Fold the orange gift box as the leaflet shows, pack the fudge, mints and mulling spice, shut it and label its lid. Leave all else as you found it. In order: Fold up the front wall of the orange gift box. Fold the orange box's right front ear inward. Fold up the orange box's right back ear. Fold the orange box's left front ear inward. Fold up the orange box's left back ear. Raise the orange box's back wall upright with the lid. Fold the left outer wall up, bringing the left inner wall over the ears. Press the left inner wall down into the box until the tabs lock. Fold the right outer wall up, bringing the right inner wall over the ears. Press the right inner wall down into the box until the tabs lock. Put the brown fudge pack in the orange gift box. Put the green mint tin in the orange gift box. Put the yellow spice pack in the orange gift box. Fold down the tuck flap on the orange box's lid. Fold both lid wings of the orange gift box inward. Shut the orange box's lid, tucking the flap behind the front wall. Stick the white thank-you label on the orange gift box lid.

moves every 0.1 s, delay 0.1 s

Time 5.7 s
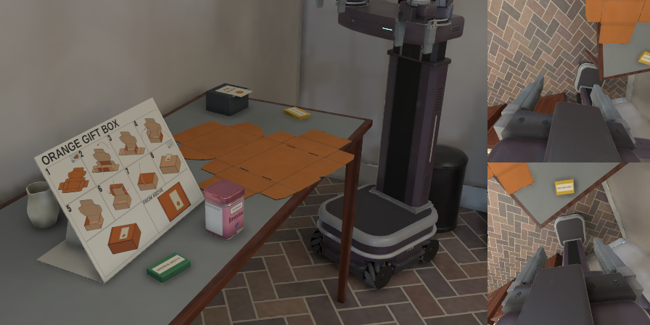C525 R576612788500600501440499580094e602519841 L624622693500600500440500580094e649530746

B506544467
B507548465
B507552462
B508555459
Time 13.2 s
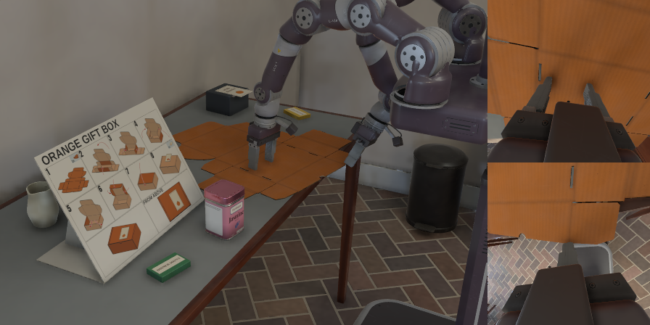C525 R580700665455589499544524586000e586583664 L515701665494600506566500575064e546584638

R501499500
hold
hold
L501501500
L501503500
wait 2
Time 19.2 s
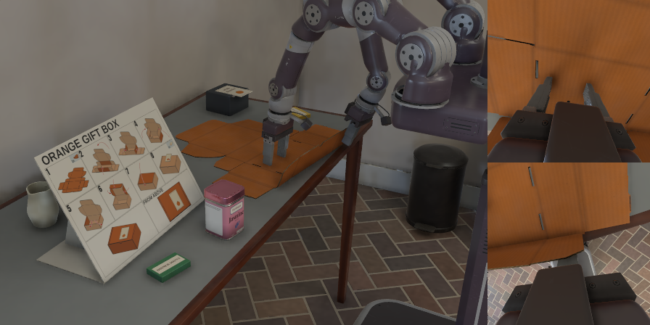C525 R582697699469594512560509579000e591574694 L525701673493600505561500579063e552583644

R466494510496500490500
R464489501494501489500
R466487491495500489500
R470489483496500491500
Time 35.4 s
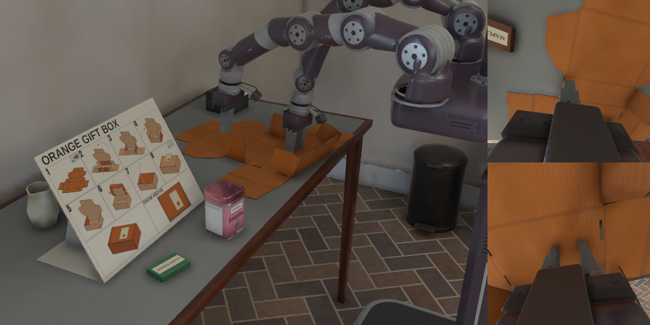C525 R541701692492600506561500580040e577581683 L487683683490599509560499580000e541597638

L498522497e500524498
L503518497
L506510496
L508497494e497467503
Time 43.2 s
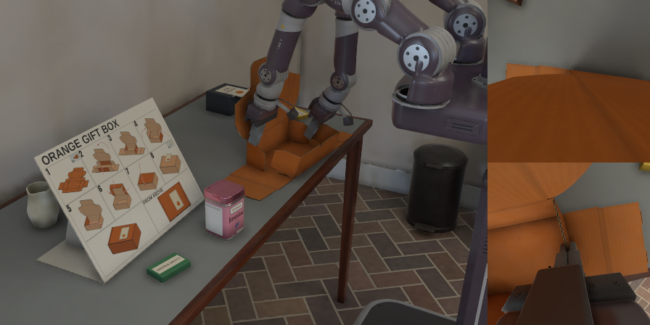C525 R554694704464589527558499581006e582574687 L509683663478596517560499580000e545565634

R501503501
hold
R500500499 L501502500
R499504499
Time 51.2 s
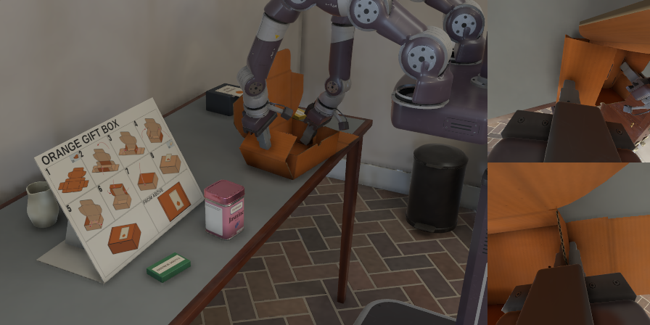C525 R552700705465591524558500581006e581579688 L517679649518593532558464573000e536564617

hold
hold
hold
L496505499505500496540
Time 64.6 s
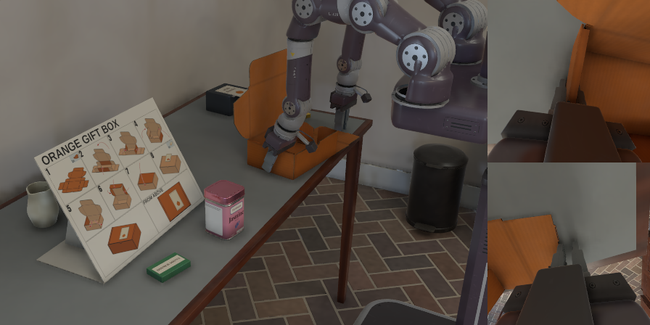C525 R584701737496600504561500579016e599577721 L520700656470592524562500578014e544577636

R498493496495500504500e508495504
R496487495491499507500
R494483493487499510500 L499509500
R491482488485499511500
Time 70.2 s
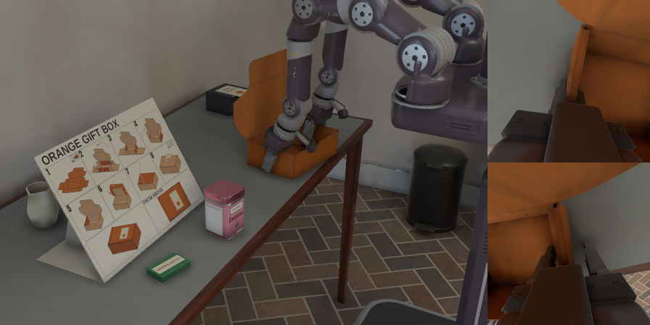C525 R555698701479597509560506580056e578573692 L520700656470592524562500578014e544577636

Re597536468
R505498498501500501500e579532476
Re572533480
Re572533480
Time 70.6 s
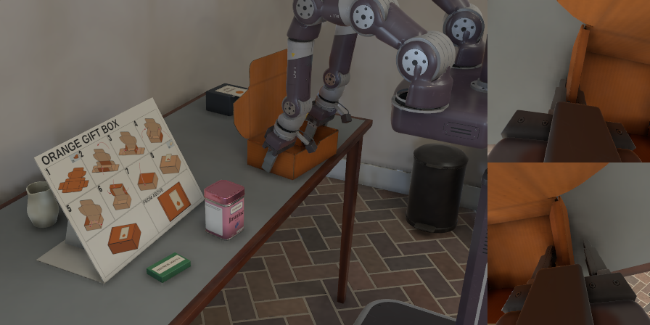C525 R556698701474595515560504580056e587575688 L520700656470592524562500578014e544577636

Re572533480
Re572533480
Re572533480
hold
hold
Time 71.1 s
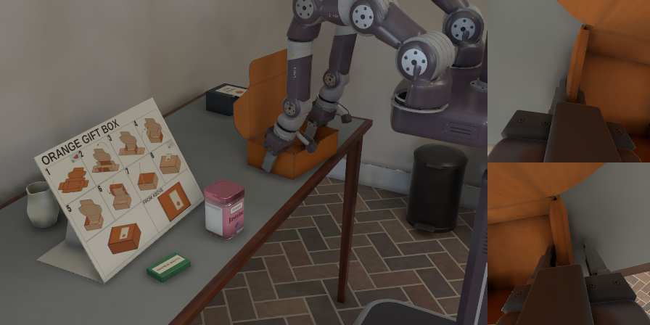C525 R556698701475596515560504580056e587575688 L520700656470592524562500578014e544577636

R500497500506501505460
R500494500512501509460
R501495501509501507461
hold
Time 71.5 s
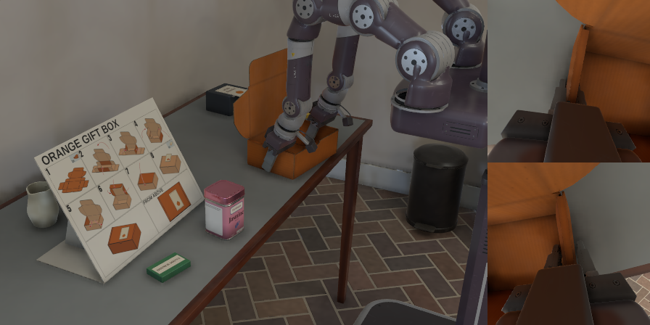C525 R555696701468592522560502580023e587575684 L520700656470592524562500578014e545577636

R501501501502500500500
hold
R500500499
R500500499
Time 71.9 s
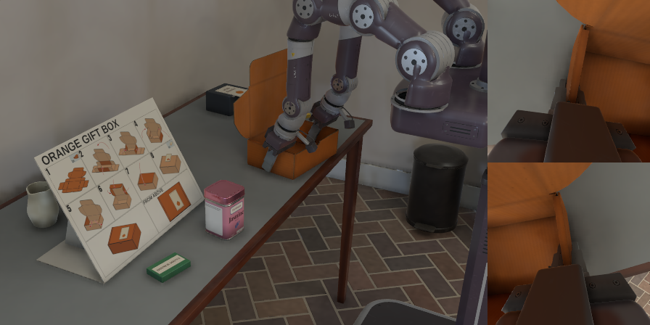C525 R556697702467591525562501579014e587576684 L520700656470592524562500578014e545577636

hold
hold
R500502499501499500507
R500504499
R500506499
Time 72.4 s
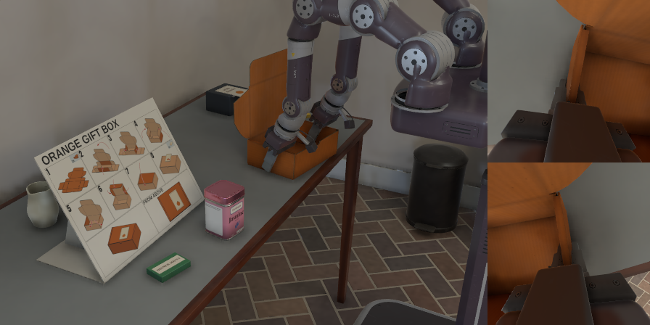C525 R556697702467591525562501579014e587576684 L520700656470592524562500578014e545577636

R500508499
R500510499
R500511499
R500512499
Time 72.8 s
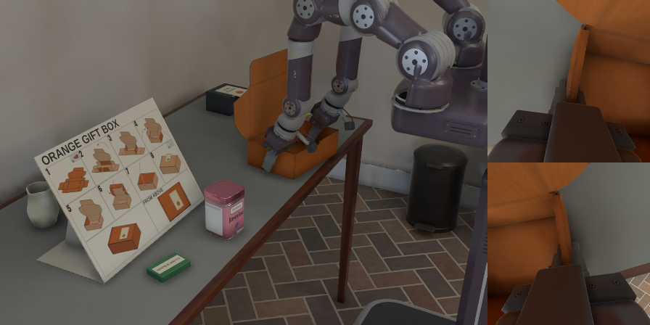C525 R556698702466590526562501579015e587577684 L520700656470592524562500578014e544577636

R500513499
R500513499500499500500
R499514499
hold
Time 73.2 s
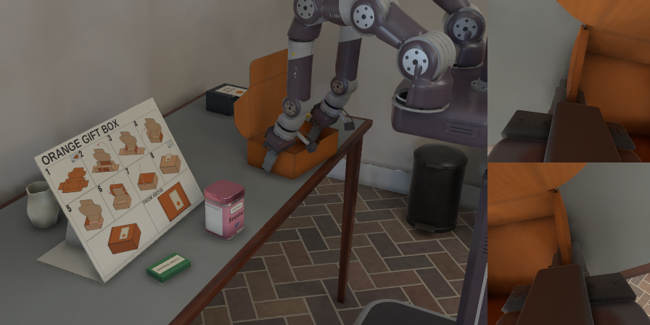C525 R556698701467591525562501579015e587578684 L520700656470592524562500578014e544577636

hold
R499514500501499501510
R499515500
R500515501
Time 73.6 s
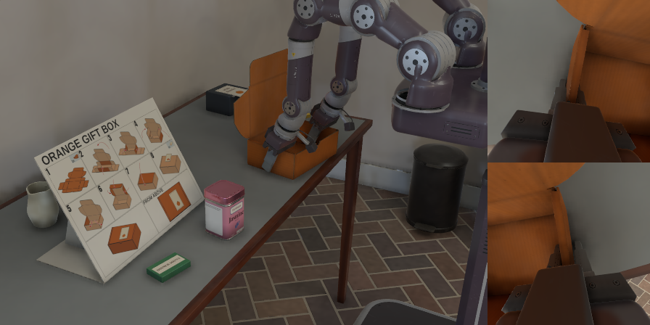C525 R556699701467591524561501579024e587578684 L520700656470592524562500578014e544577636

hold
R499515502
R499516502503500502490
hold
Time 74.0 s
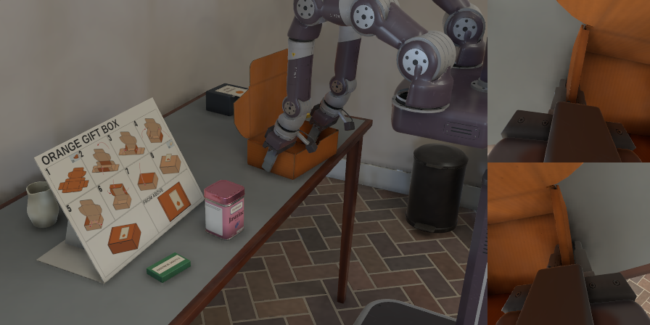C525 R556699701468592523561502579024e587578685 L520700656470592524562500578014e544577636

R499515503
hold
hold
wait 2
R498515503504499504500
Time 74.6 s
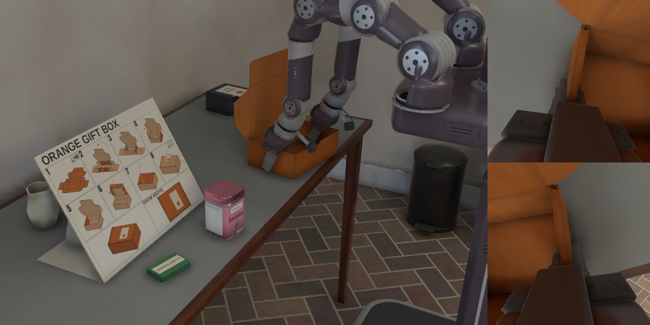C525 R557699701469592523561501579015e586578685 L520700656470592524562500578014e545577636

R498516503505499505500
R498516503
R498516503
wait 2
R499511503505500504485
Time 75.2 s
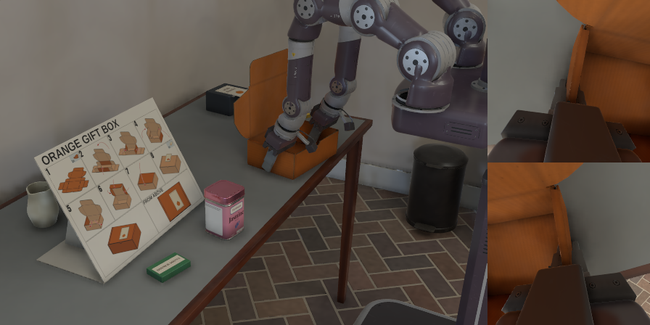C525 R556699701468592524561501579015e586578684 L520700656470592524562500578014e545578636

R499507504505500503500
R499507503
hold
R499509503
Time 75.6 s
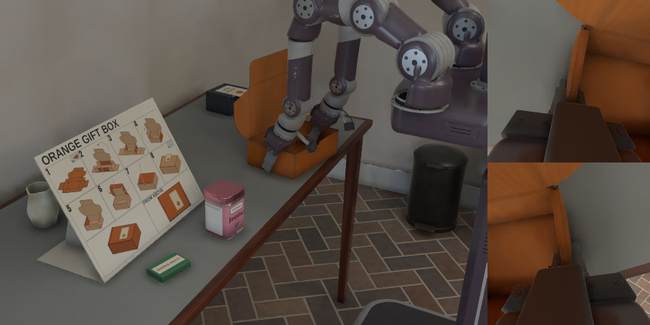C525 R556699701469592524561500579014e586578684 L520700656470592524562500578014e545577636

R498511503
R498513503504499504500
R498515503
hold
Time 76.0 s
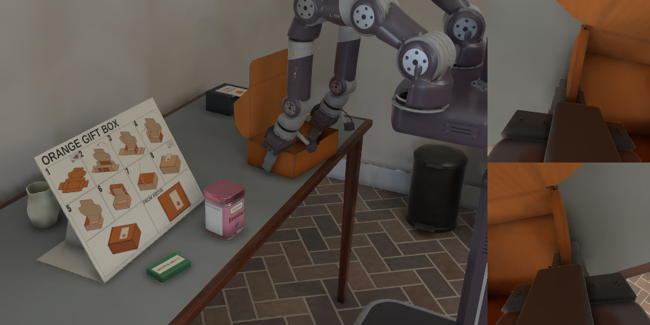C525 R557699701469592525562499579013e586578684 L520700656470592524562500578014e545577636

hold
hold
hold
R498515503504499504510
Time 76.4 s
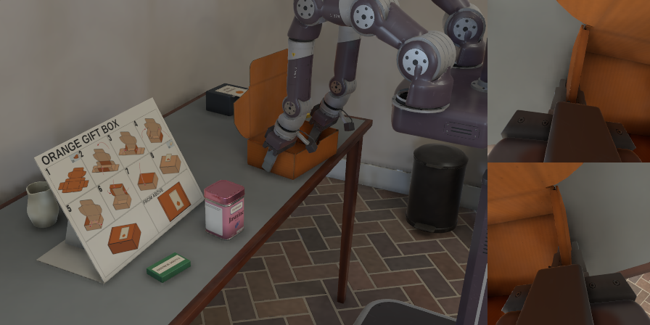C525 R557699701469592525562499579013e586578684 L520700656470592524562500578014e545577636

hold
hold
R499516503
hold
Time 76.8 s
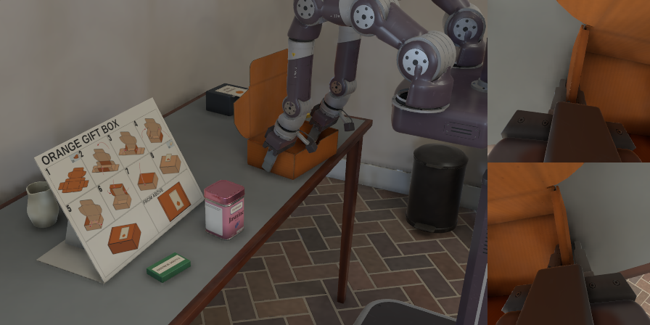C525 R556699701468591525561499579023e586578684 L520700656470592524562500578014e545577636

R499516503504499503490
hold
hold
hold
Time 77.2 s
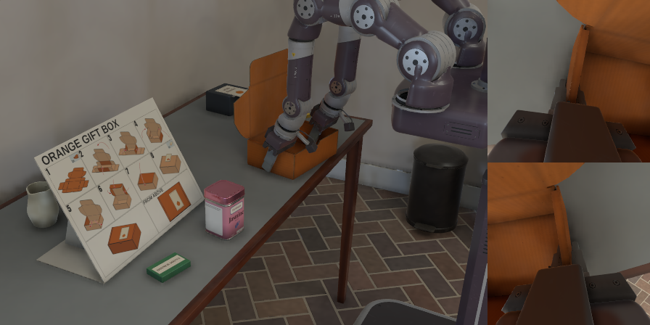C525 R556699701469592525561499579015e586578684 L520700656470592524562500578014e545577636

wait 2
R499508502502500503519 L500505498501500501520
R499501502501500502500 L500501498500500500500
R499495502502500502500 L500496499
R499489502 L499489500
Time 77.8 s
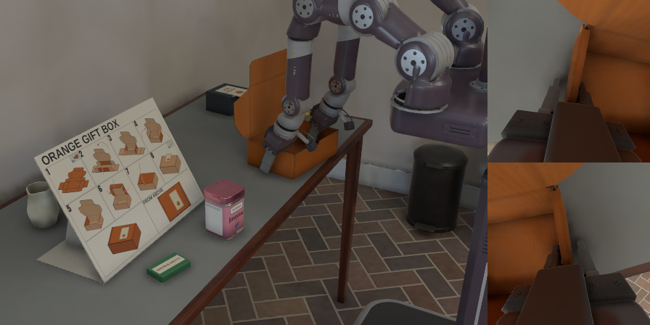C525 R556698702469592524561499579034e587577684 L520699656471593523562500578034e545576636

R500474501 L501474499
R501459500 L502460499
R501454499500499501500 L502454499
R502455500498499501500 L501457498500499500500
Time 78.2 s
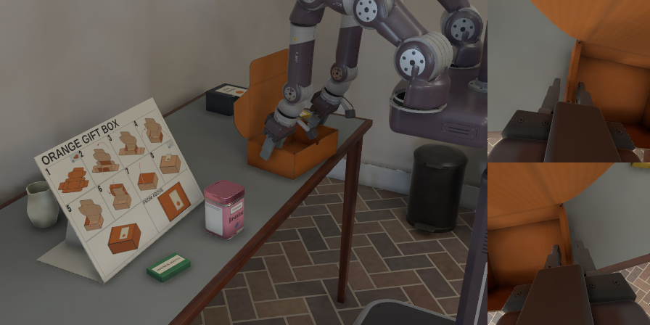C525 R556684702467591525561500580034e591563683 L520684656470592525562500578034e549562632

R505457506497499501500 L495470489502490497500
R507459512497499501500 L489482479503480495500
R507468512497499501500 L486488473503475493500
R506477509498499501500 L486489472504473493500
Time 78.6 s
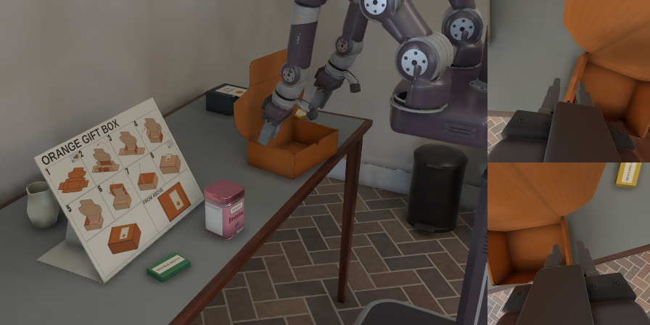C525 R559667705465591521559504580034e602549685 L516675649470593521541493591034e549553625

R504488504 L486489472504473493500
L486489471504474493500
L486489472503474494500
R501500500 L486489472503473494500
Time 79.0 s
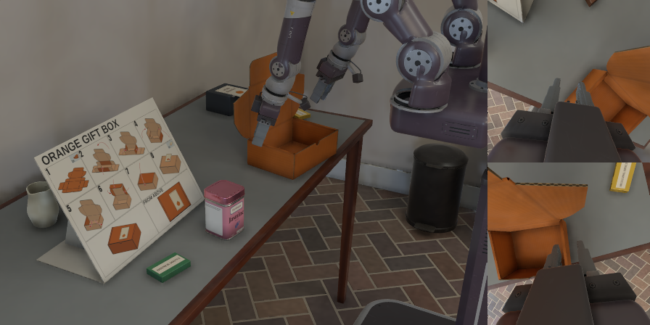C525 R559664707465591520559505581034e605547686 L510670638472595516508486599034e548550619

L487488472503473494500
L487488471503473493500
L487489471502474494500
L487490471502473494500
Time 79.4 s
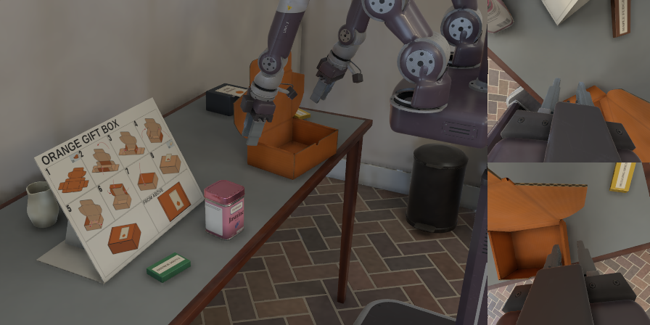C525 R559664707465592520559505581034e605547686 L504665625477597509462483591034e546546609

L487489471501473494500
L487488472500473495500
L487488473499473495500
L488488474500473495500
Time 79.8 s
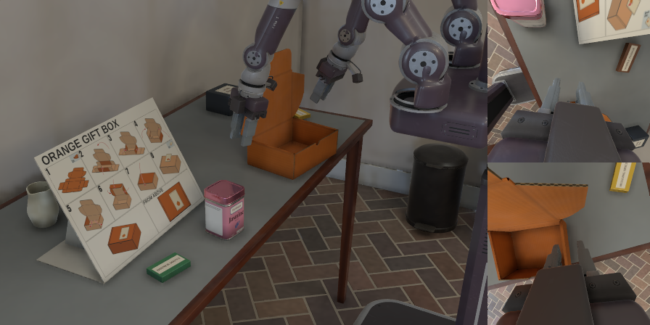C525 R559664707465592520559505581034e605547686 L498661615482598503432486572034e545545604

L488488474501474495500
L489489476502476495500
L491491481502480496500
L494494487501486498500
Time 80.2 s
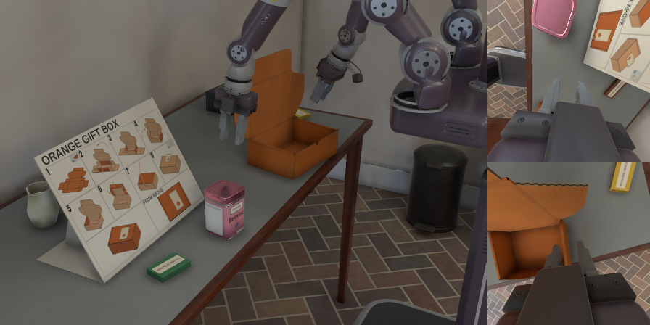C525 R559664707465592520559505581034e605547686 L493656605490599500410491542034e543544598

L498496493500493499500
hold
L501499500500500500500
hold
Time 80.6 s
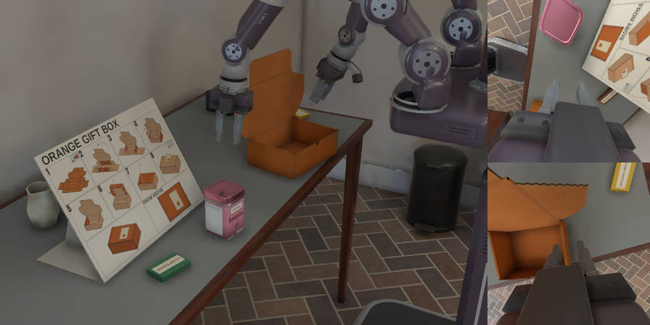C525 R559664707465592520559505581034e605547686 L492655602492600500406492533034e543545596

hold
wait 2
L502499501
R502499501 L503499501
hold
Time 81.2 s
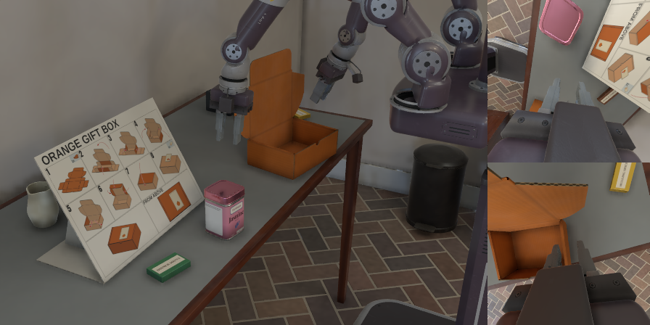C525 R559664707465592520559505581034e605547686 L492655602492600500406492533034e543545596

hold
hold
B501501496
B503505486
L501499500 B505512471
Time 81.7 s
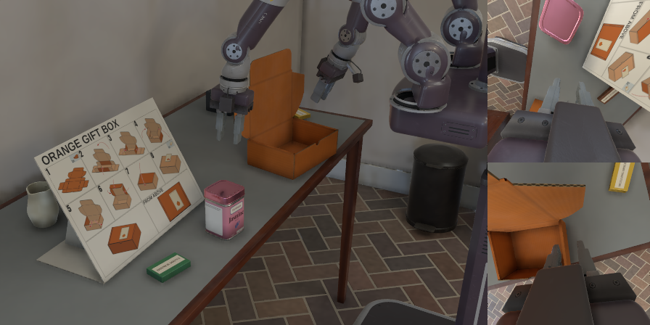C525 R560664708465591520560505580034e605547686 L491655604492600500406492535034e542545597

B508518456
B511522443
B514525435
B515527429
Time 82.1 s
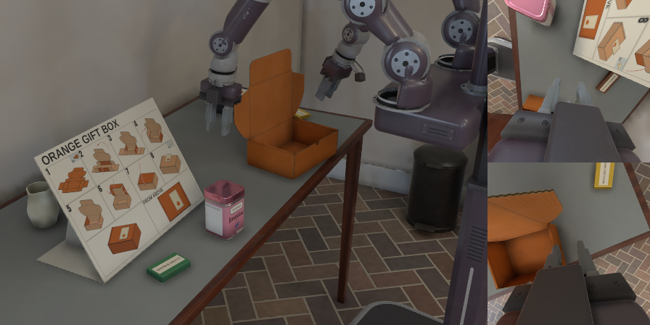C525 R565664713468591525570505571034e607547686 L483655619492600501412492546034e534545604

B515528427
B514527430
B513524436
B511521445
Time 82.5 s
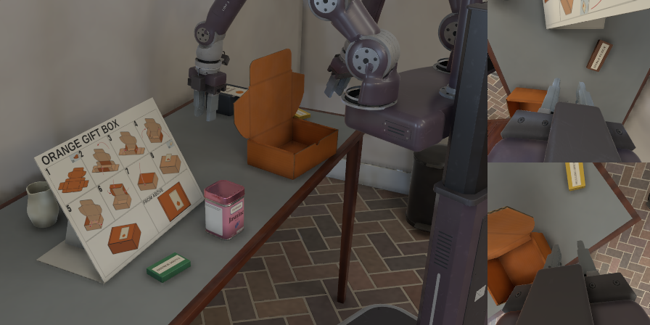C525 R574664720474592531583505555034e609547685 L474655645492600503423492564034e521545620

B508516457
L502498500 B505511471
B503505487
hold
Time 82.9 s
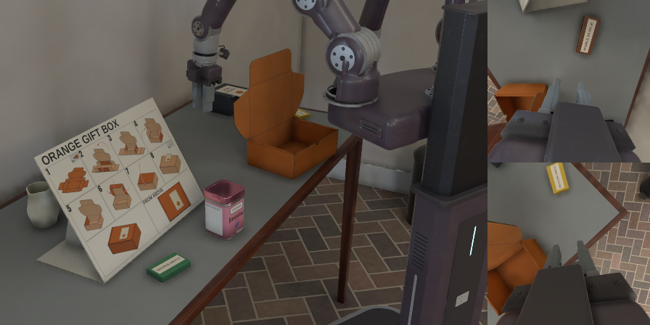C525 R580664723478592534589505545034e611547684 L472655660493600503431493572034e515545631

hold
hold
hold
hold
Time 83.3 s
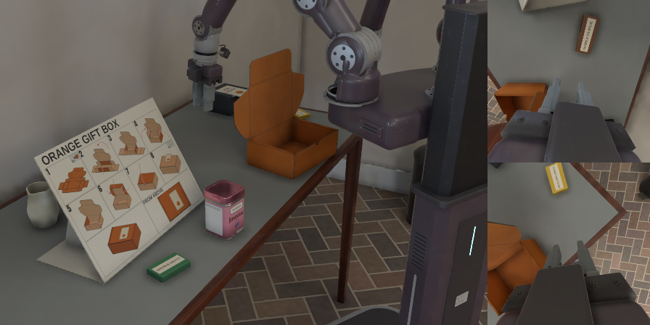C525 R580664723478591534589505545034e611547684 L472655660493600504431492572034e515545632

L495506498500500500540
L489514496500500500540
L481523493500500500540
L475530492500500500540
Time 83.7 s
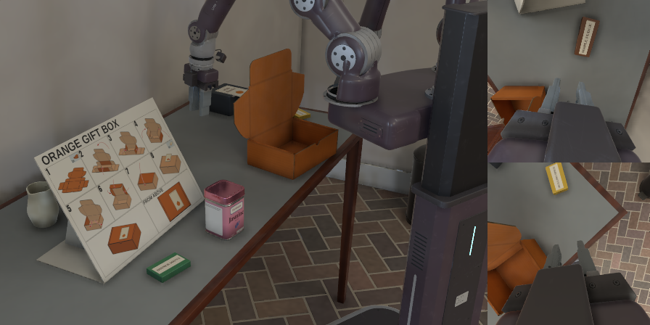C525 R580664723478591534589505545034e611547684 L469659659493600503431493572034e512547632

L472534491500500500540
L472534491500500501540
L474531491500500501526
L477528492
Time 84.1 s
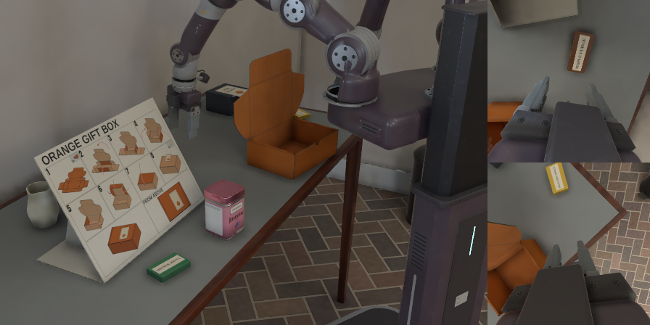C525 R580664723478592534589505545034e611547684 L457674656494600503431493572083e502561632

L482522493
L488515495
L494507498
hold
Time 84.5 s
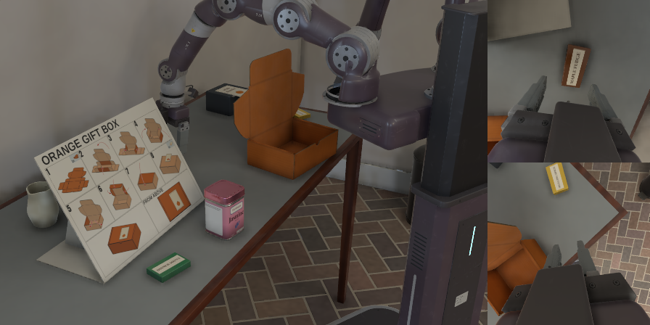C525 R580664723478592534589505545034e611547684 L450683653494600503431493572083e496572631

hold
hold
hold
hold
L496507501499500498500
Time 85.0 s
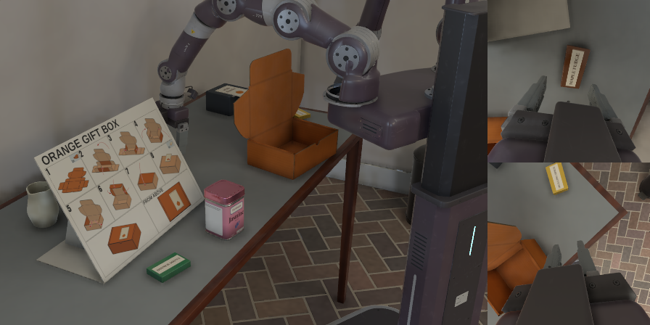C525 R580664723478592534589505545034e611547684 L450683653493600503431493572083e496573631

L491518502498500496500
L490530502498500495500
L491536502498501496500
L495533501
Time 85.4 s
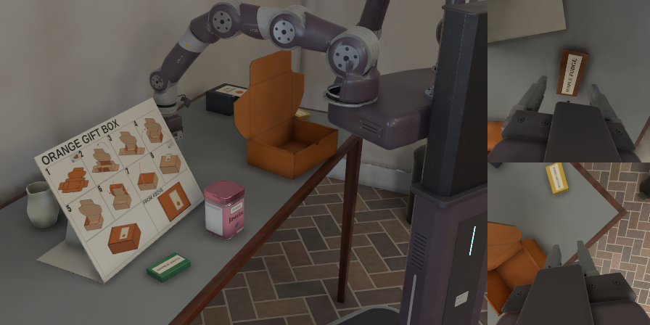C525 R580664723478592534589505545034e611547684 L446692654499600500431499572083e493584632

L499524500500500500500
L502513499
hold
hold
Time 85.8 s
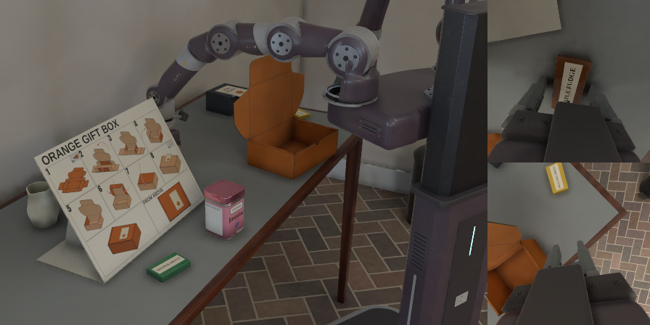C525 R580664723478591534589505545034e611547684 L445702654500600500431500573083e492597632

hold
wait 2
L501498500
L500498500
hold
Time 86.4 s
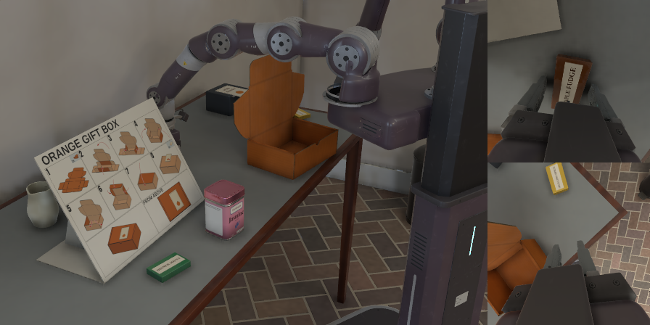C525 R580664723478592534589505545034e611547684 L445702654500600500431500573083e492597632

L501498500
hold
hold
L502499499500500500467
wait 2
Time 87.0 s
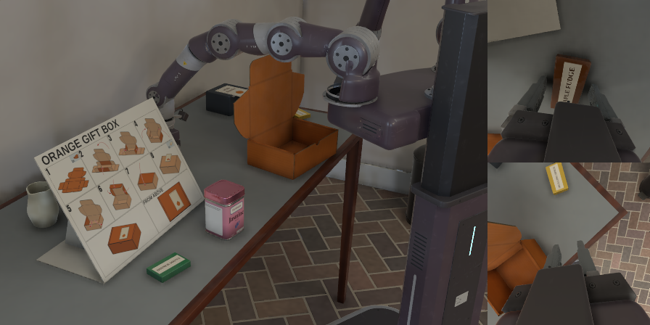C525 R580664723478592534589505545034e611547684 L445701654500600500431500573072e492597632

L501498500
hold
L501498500500500501496
L501497500
L501496500500500500500
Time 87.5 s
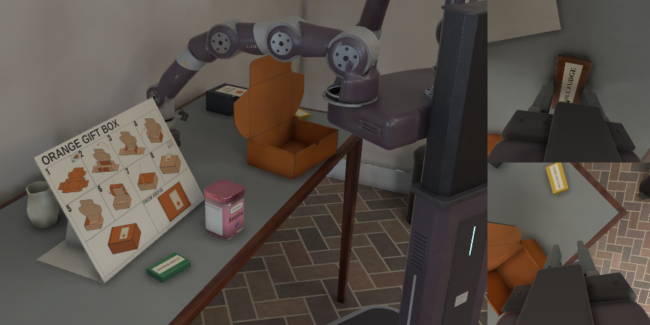C525 R580664723478592534589505545034e611547684 L445701654500600500431500573054e492597632

L501489500
L502478499
L508468495500501500500
L518460490500504500500
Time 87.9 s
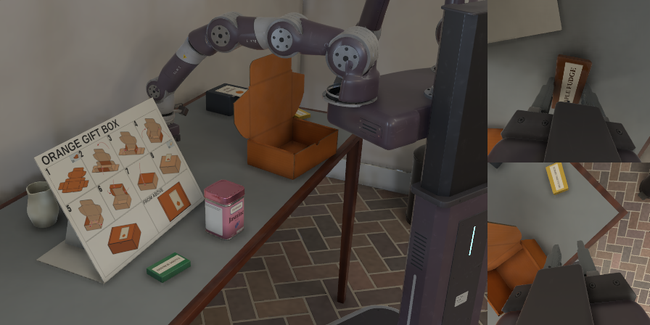C525 R580664723478592534589505545034e611547684 L445696654500600500431500573054e492593632

L528457485500506500500
L535459481500507499500
L537463479499508499500
L537465479499508499500
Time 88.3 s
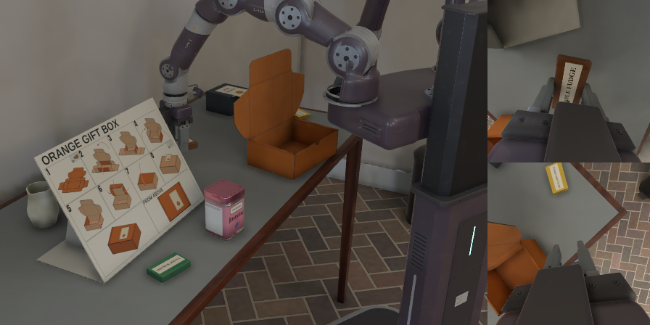C525 R580664723478592534589505545034e611547684 L456679648499600501438499579054e497570629

L539465480499508499500
L541466481500509499500
L544469484500510499500
L547473488499510499500
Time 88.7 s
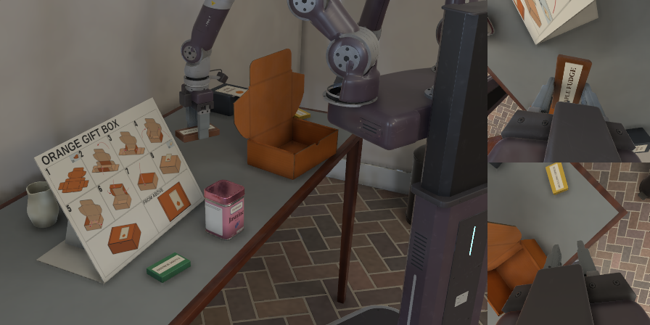C525 R580664723478592534589505545034e611547684 L475663639499600501450499587054e510546623

L550478493499512499500
L553483497500515499500
L555489502500517499500
L555493505499517499500
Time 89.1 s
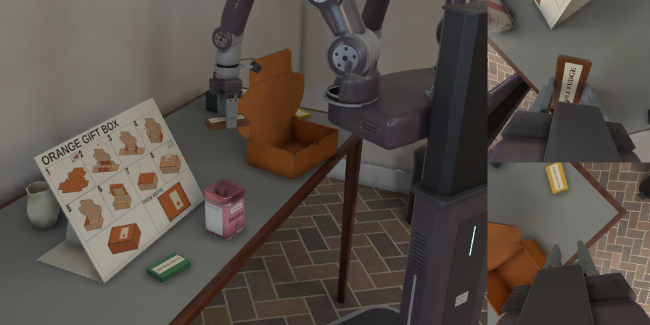C525 R580664723478592534589505545034e611547684 L496656638499600500469499595054e523535622

L554496510500517499500
L553500514500517499500
L550503520500518499500
L546506527500519499500e520502526
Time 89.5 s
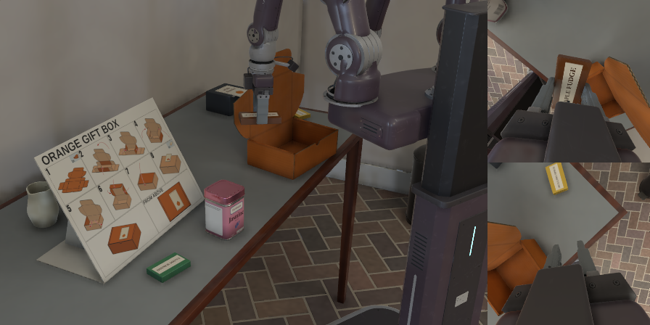C525 R580664723478592534589505545034e611547684 L517656644499600500494500600054e534532627

L540510533500519499500e517507531
L534514538501519499500e515513534
L529517543501519499500e515517535
L525518545501519499500e515520535
